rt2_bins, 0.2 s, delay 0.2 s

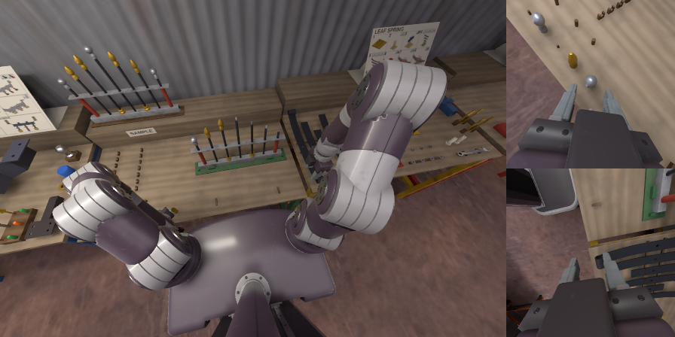R 289 -321 276, -1 0 -100, 100 -2 -1, 46. L 292 385 77, 48 42 -77, 66 -75 0, 51. Base. Camera 6 -13 909, 48 -9 -87, -19 -98 0

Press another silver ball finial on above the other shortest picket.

0 128 128 128 128 128 128 131 137 137 114 128 128 128 117 128 128 128
